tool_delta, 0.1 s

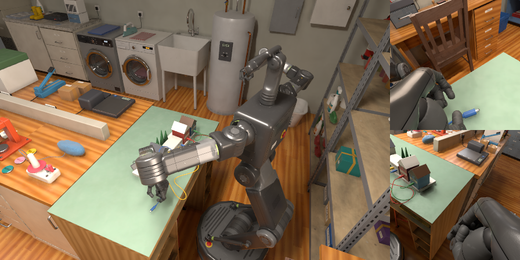R 350 732 1419, -6 91 -41, -99 0 15, 0, tips 21 44 80, 18 48 125, 6 44 74, -10 40 66, -23 39 60. L -171 948 644, -22 92 -33, -83 0 56, 11, tips 17 -29 107, 17 -66 108, 7 -44 74, -10 -40 66, -21 -39 60. Base. Camera 1865, 1 63 78, 100 -2 0

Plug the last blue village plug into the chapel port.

R500500500t500500500i500500500m500500501r500499501l500500500 L499500516499500501501t500500500i500500500m500500500r500500500l500500500 B500500500
